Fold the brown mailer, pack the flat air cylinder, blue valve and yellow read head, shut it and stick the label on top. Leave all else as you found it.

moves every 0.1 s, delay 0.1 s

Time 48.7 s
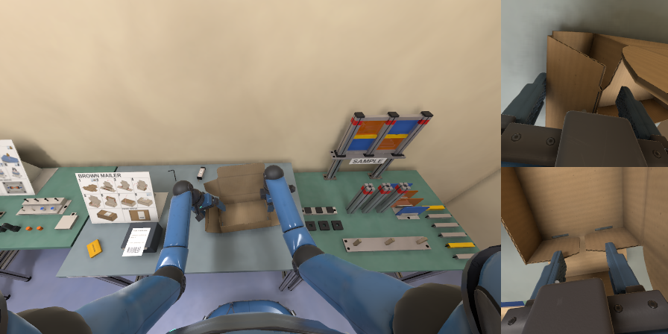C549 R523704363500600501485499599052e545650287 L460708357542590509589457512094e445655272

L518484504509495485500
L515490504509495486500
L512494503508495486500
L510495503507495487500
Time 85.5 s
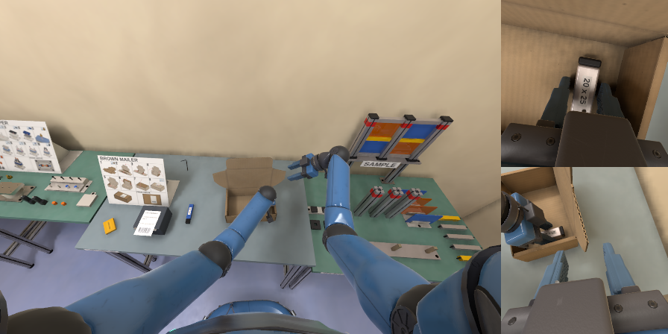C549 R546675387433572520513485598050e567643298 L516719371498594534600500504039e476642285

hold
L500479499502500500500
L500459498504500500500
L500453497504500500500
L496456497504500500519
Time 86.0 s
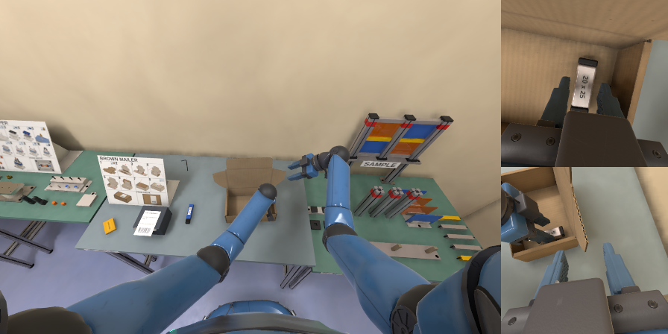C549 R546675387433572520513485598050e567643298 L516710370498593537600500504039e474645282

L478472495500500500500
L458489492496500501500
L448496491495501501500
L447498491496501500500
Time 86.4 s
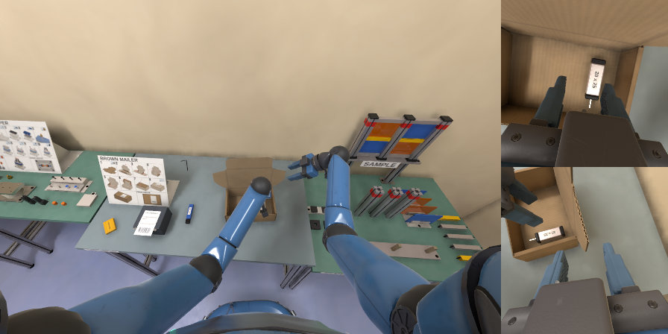C549 R546675387433571520513485598050e567643299 L507697368498593537600500504056e468650277

L448499490497500500500
L448499490497500500500
L448499490497500501500
R500500500 L449499490496500501500
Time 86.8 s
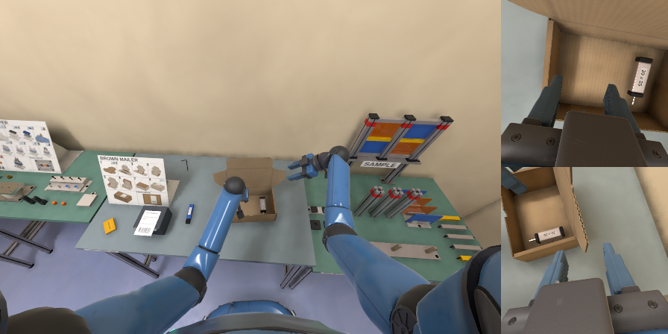C549 R546675387433572520513485598050e567643298 L484696364499595532600500503058e458654270

L449500490495501500500
L449501490494501500500
L449502490495501500500
L449502489496500500500
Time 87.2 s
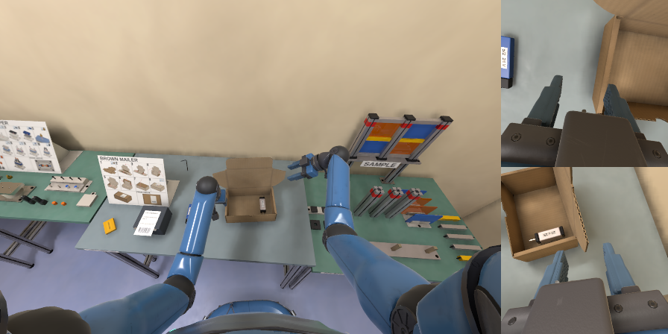C549 R546675387433571520513485598050e567643299 L461696359500597526600500501058e451656266

L449502489496500501500
L449502490496500501500
L449502490497500500500
L453502491498500500500
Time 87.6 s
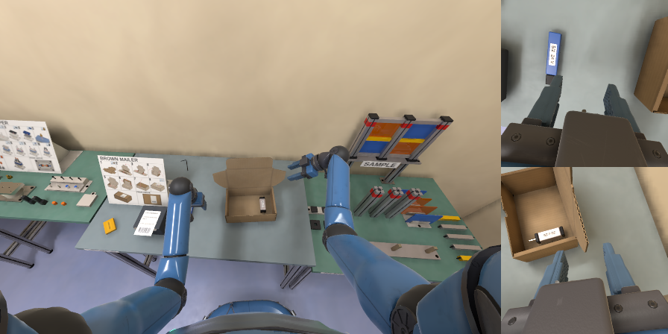C549 R546675387433571520513485598050e567643299 L438697354500598520600500501058e445657265

L471502495
L491501498499500501500
L500499500
hold
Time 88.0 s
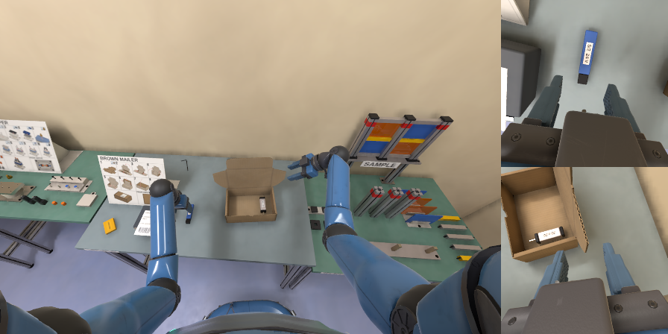C549 R546675387433572520513485598050e567643299 L425698351501598517600499500058e442656265

hold
hold
L500513505500500500486
L501526511
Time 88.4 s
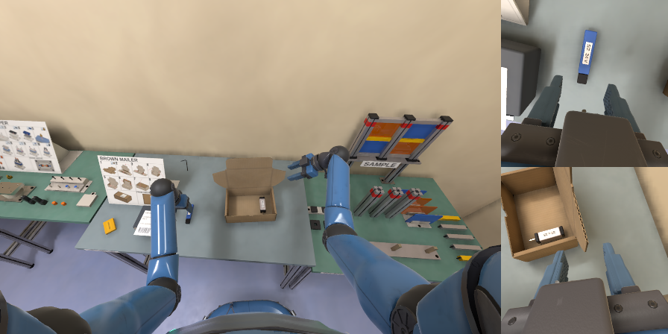C549 R546675387433572520513485598050e567643299 L425698352500599517600500500058e441656265

L502530513
L501529512
L501525509
L500521505
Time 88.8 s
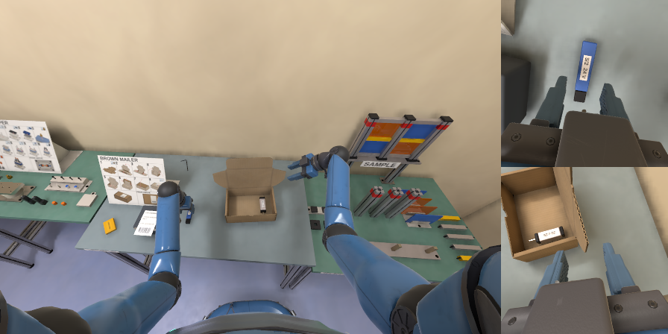C549 R546675387433572520513485598050e567643298 L425710357500599517600500500044e441655269

L500518503
L500517502
L500510502
L500503501
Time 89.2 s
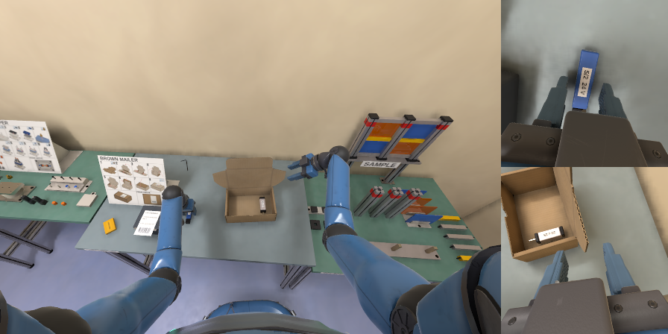C549 R546675387433572520513485598050e567643299 L425719359500599517600500500044e441655271

hold
L500500499500500500465
hold
hold
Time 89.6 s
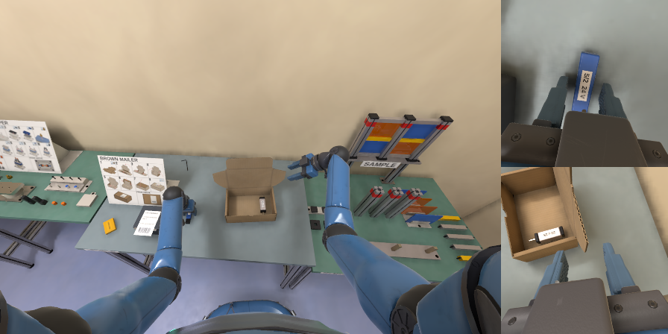C549 R546675387433572520513485598050e567643298 L425720359500599517600500500044e441654271

hold
hold
hold
hold
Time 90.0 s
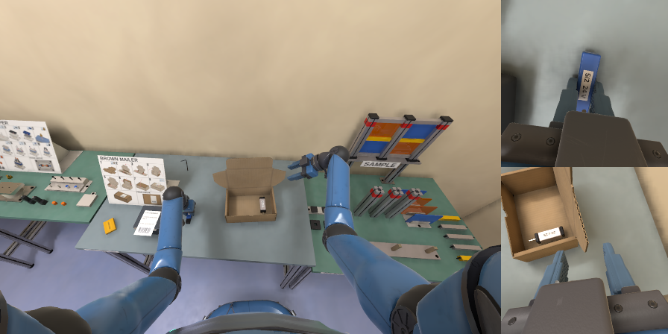C549 R546675387433572520513485598050e567643299 L425720359500599517600500500021e441654271

hold
L500478497
L504458495
L521463498501500500500
L540478503
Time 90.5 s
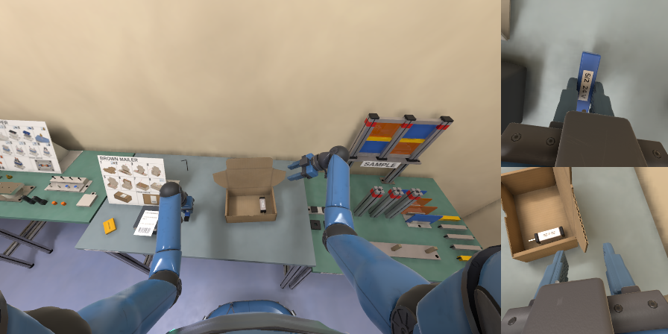C549 R546675387433572520513485598050e567643298 L427709358500598518600500501021e442655269

L548483506
L549482507500499500500
L548482507
L548482507
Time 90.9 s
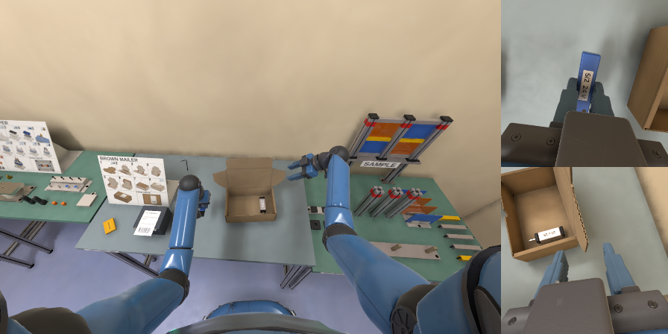C549 R546675387433572520513485598050e567643298 L448701360499598518600501502021e447655270

L548484506501500499500
L549488505
L550493506501499500500
L551498506502499500500
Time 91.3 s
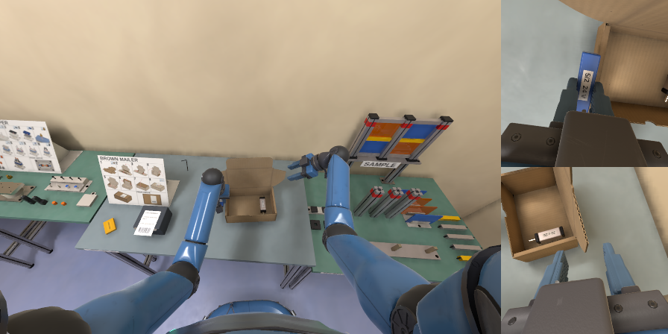C549 R546675387433572520513485598050e567643299 L470695363499598519600500502021e454653275

L551501506502499499500
L550504506502499499500
L550504506503499500500
L547503505
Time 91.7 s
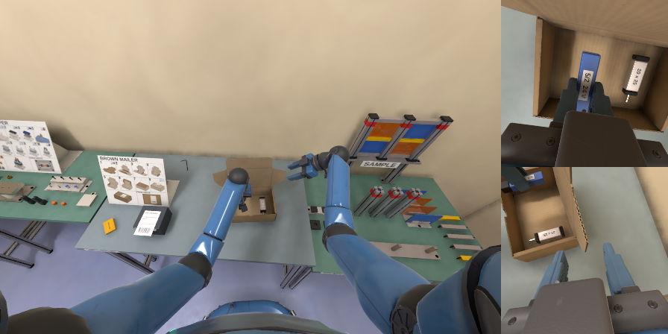C549 R546675387433572520513485598050e567643298 L492697366499598522600500504021e462650279

L529501503502500500500
L509500501
L499500500500500499500
hold
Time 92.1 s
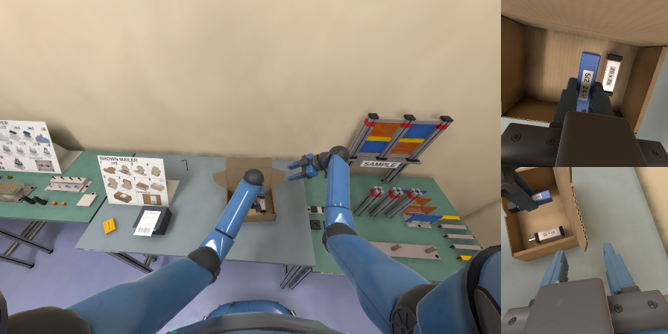C549 R546675387433571520513485598050e567643298 L503697368498597524600501504021e468647282

L499502500
L499514501496500500500
L498528503493500500500
L498539503
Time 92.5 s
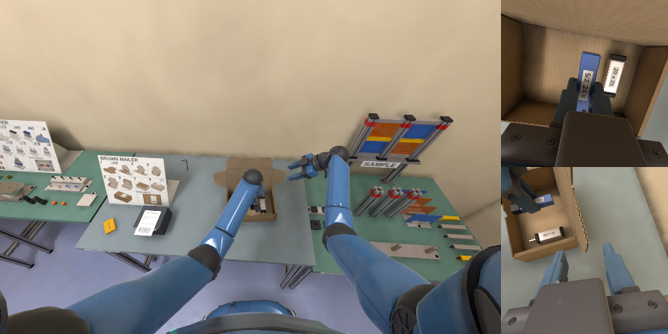C549 R546675387433572520513485598050e567643299 L502702368499598520600500504021e468646284

L500544501
L500532499500500499500
L500517499500500499511
L500507499
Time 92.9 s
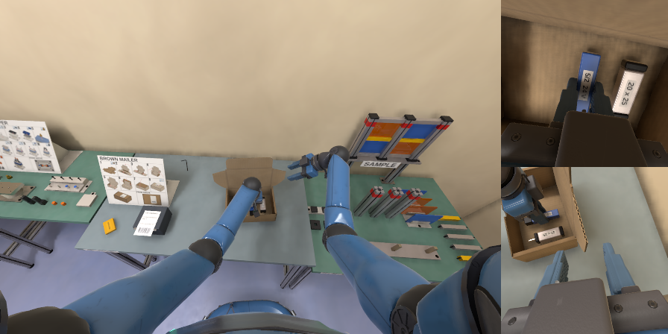C549 R546675387433572520513485598050e567643298 L502718368499599517600500505021e469644287

hold
hold
hold
hold
L500480499502500501500
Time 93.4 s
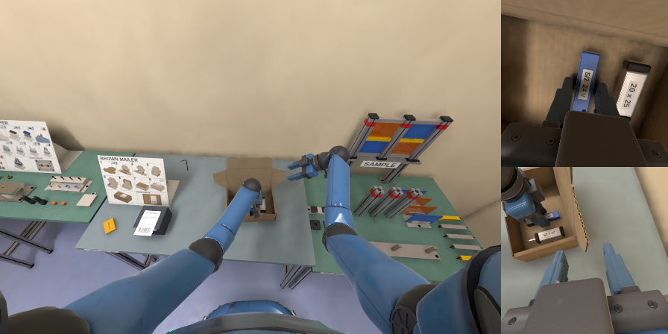C549 R546675387433572520513485598050e567643299 L502719369500598517600500505032e469643288

L500460498504500501500
L500453497505500500500
L496456496504499500540
L477470494503496501540
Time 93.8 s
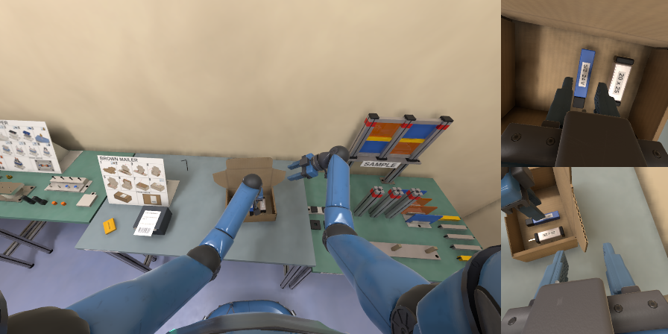C549 R546675387433572520513485598050e567643298 L502705368499597522600500504032e468647283

L457487491502492501540
L448495490501490501540
L446496490501489501537
L446496489502490501500
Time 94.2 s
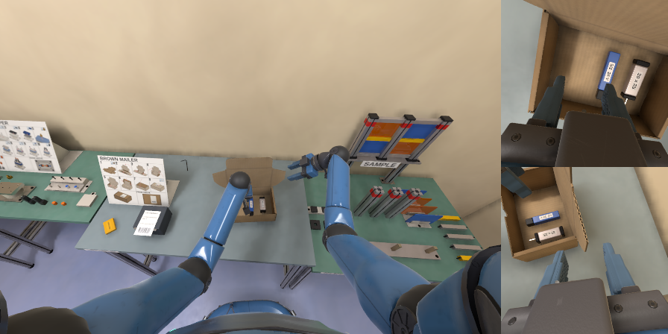C549 R546675387433571520513485598050e567643298 L487697364496597526599501515059e461652275

L447497489502490501500
L448498490501490501500
L448499490501491501500
L447500490501491501500
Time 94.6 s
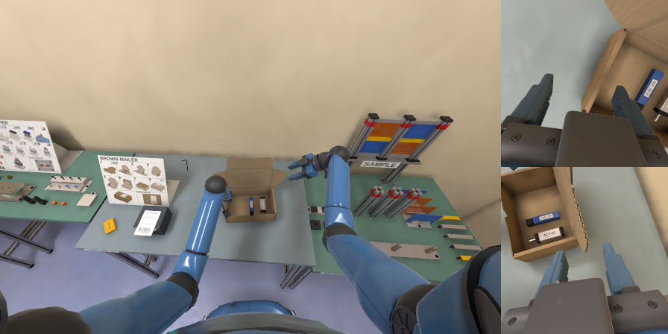C549 R546675387433571520513485598050e567643299 L463695360491596527595501530081e453656267

L447501490501492501500
L447501490501493501500
L448501489501494501500
L448500490501495501500
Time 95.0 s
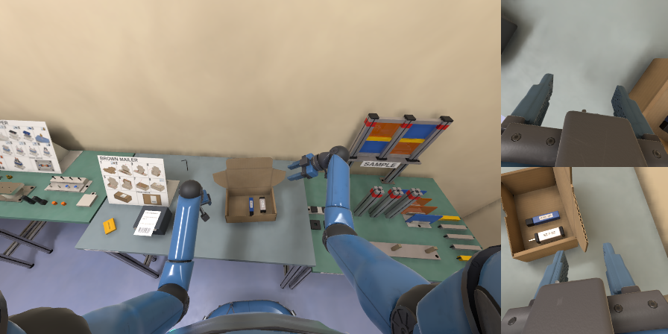C549 R546675387433572520513485598050e567643298 L439696355487595527591501541081e447658261

L448500490501496501500
L448500490501497501500
L448500490501497501500
L448500490500497501500
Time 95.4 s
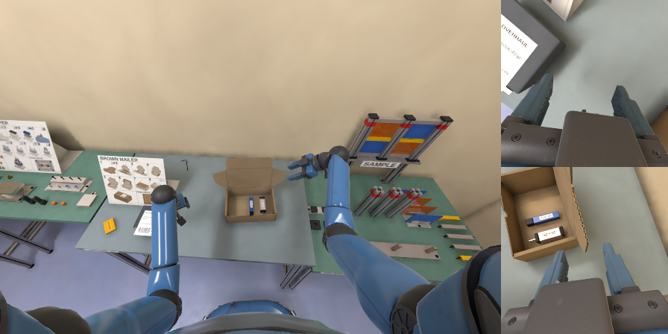C549 R546675387433571520513485598050e567643299 L416696350485595528588500547081e443658258

L447500490500497501500
L448500491501497501500
L448500490
L448499490500498500500
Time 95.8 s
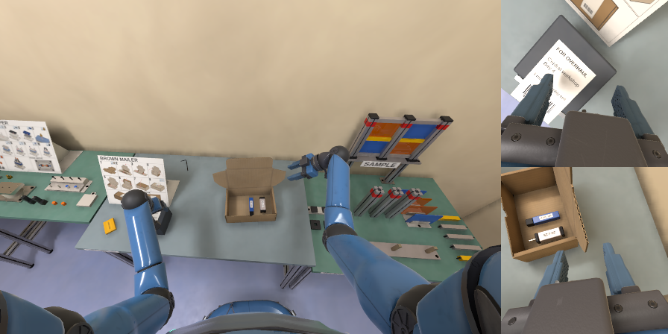C549 R546675387433572520513485598050e567643299 L393696346483594528586500551081e438657259

L448500490500497500500
L448500491500497501500
L447500491500497501500
L448501490501497501500
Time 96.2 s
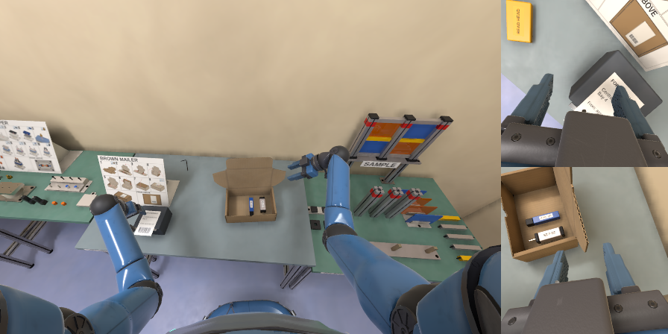C549 R546675387433572520513485598050e567643299 L369696341482594528584500553081e429655263

L448502490501496501500
L448502490500496500500
L452502491500497500500
L471501495501498501500
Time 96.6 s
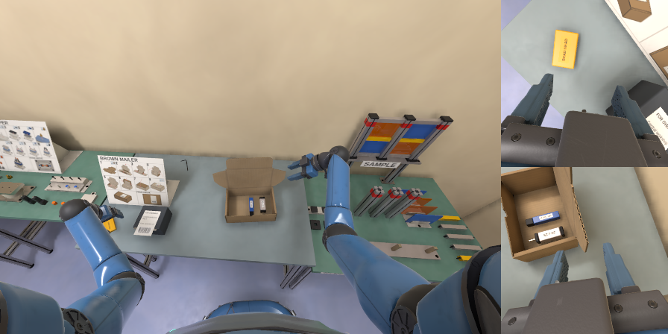C549 R546675387433572520513485598050e567643299 L346697337481594528582500558081e416650268

L491500498
L500499500
hold
L501501501500500500486
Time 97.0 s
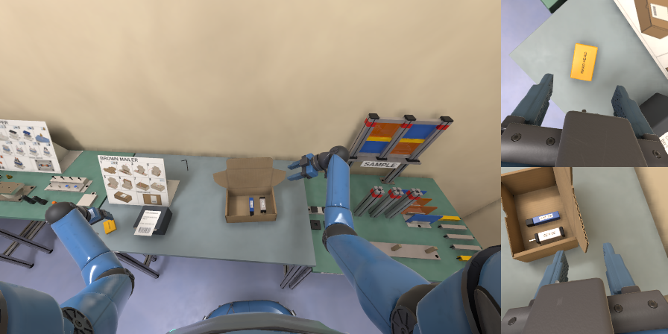C549 R546675387433572520513485598050e567643299 L338698335480594528581500559081e412648269

L497513505
L493524509500499500500
L491529510
L492529510
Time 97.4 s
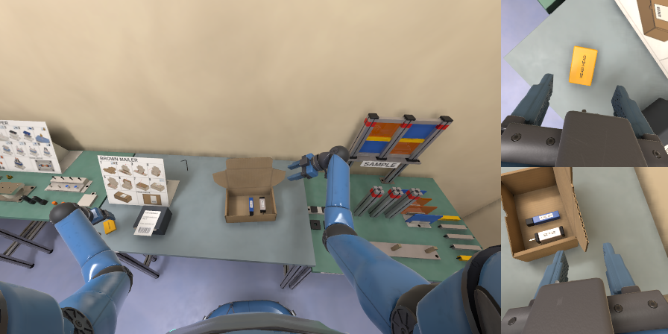C549 R546675387433572520513485598050e567643299 L336703338480594528580500560081e410646271

L494524508
L496519506
L497518505
L497517505
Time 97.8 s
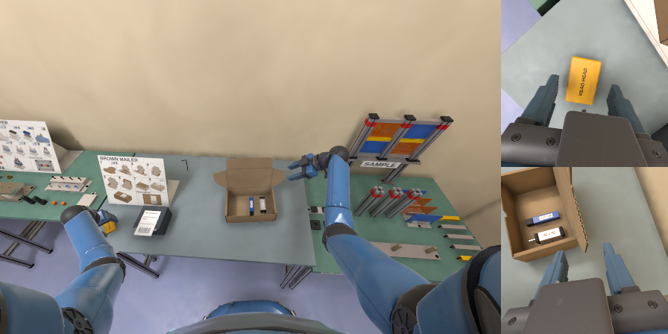C549 R546675387433572520513485598050e567643298 L334714341480594528580500560067e406642275

L497510503
hold
hold
L501499499500500500465
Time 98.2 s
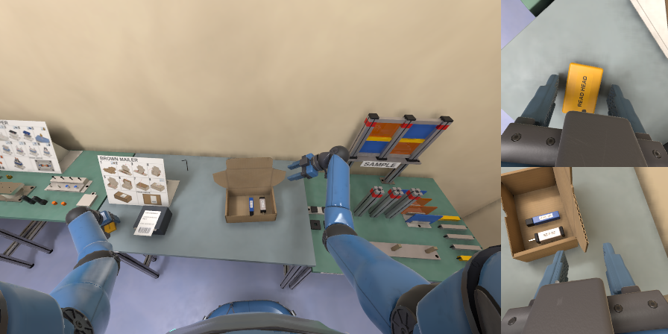C549 R546675387433572520513485598050e567643298 L333719343479594528580500560067e403639277

hold
hold
hold
hold
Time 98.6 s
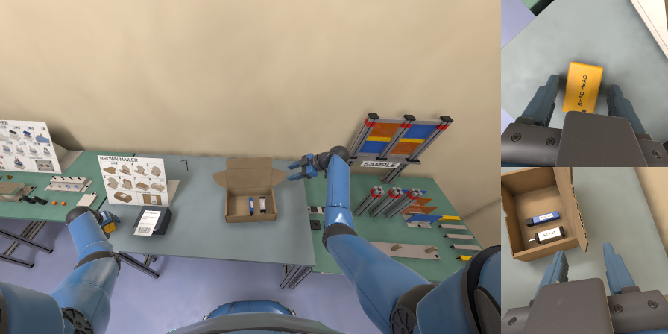C549 R546675387433572520513485598050e567643299 L333719343479594528580500560064e403639277

hold
L500500500
hold
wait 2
L503481496
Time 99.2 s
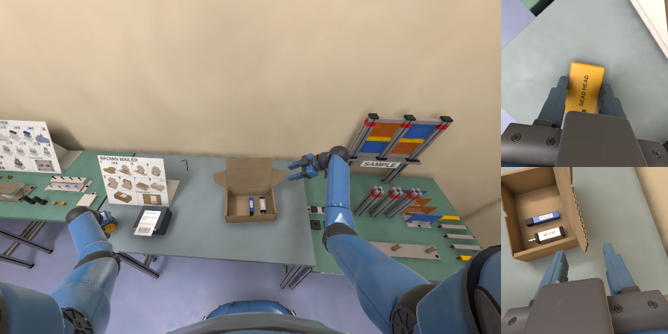C549 R546675387433572520513485598050e567643299 L333719343479594528580500560044e403639277

L507462492
L521462495500501500500
L536471503499503500500
L545478508499504500500
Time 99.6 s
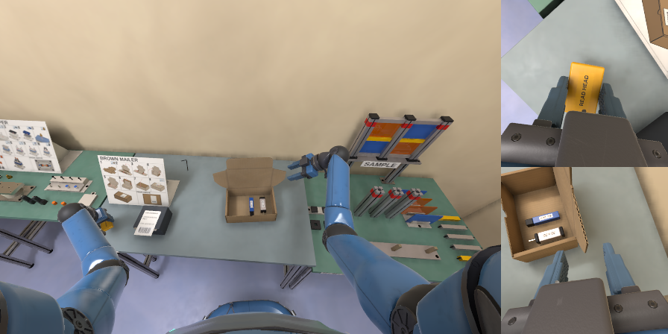C549 R546675387433572520513485598050e567643298 L337707341480594528580500559044e410645272

L547481510500504500500
L547483510500505499500
L548486509500505499500
L549489508500505500500
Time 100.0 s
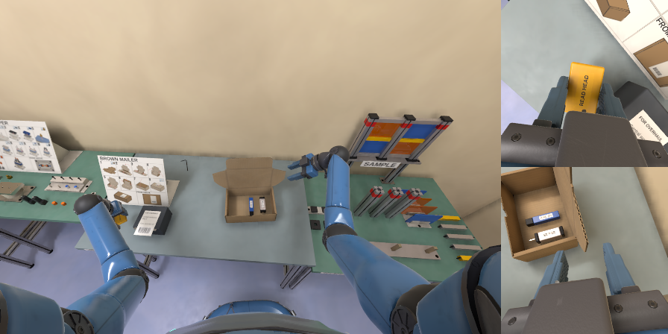C549 R546675387433572520513485598050e567643298 L357698345481594529584500554044e421651269

L550490507500505500500
L550492508500505500500
L550495508500505500500
L550498508500505500500
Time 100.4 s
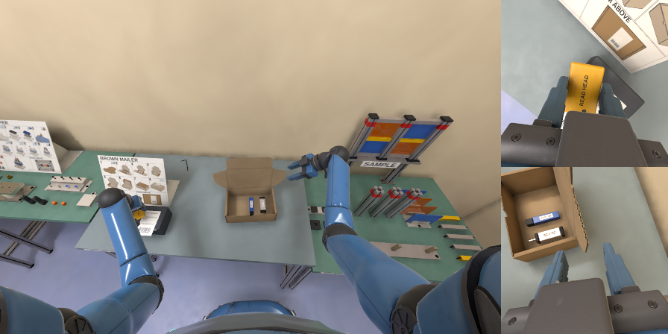C549 R546675387433572520513485598050e567643299 L379694349483594530588501548044e431655265

L550501507501505499500
L550502507501505499500
L550502507501505500500
L550502506500505501500
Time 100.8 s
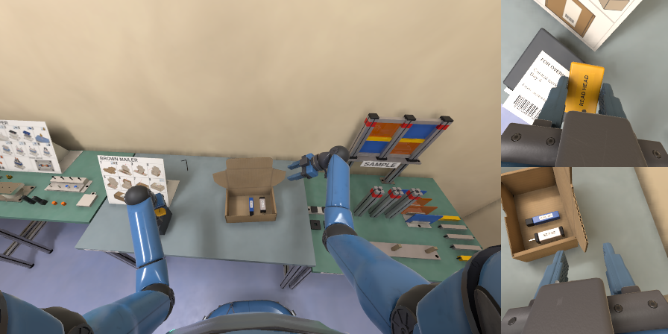C549 R546675387433572520513485598050e567643298 L401694352485594532591500541044e439657261

L549501507500505500500
L549500507501505500500
L550500508501506500500
L550499508501506500500
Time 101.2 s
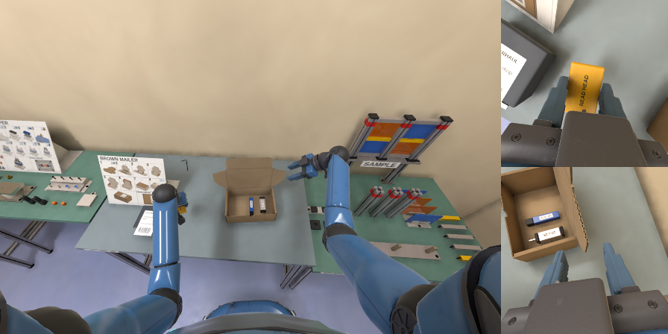C549 R546675387433572520513485598050e567643299 L423694355486593534594501534044e444658259

L549497508501506500500
L549496508501506500500
L550497509501506499500
L549498509501507499500
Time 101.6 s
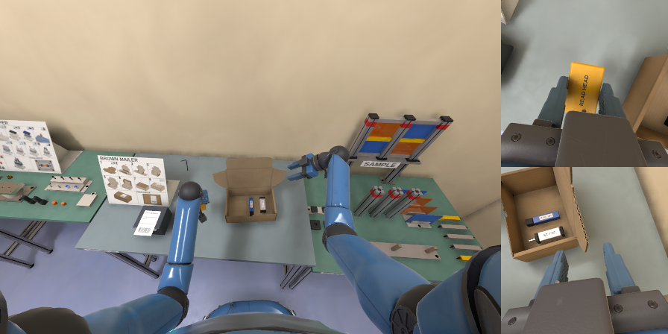C549 R546675387433572520513485598050e567643299 L446693359489593536597502526044e448658260

L549499509501508500500
L549500510502508499500
L549503509501507499500
L548507509501507499500
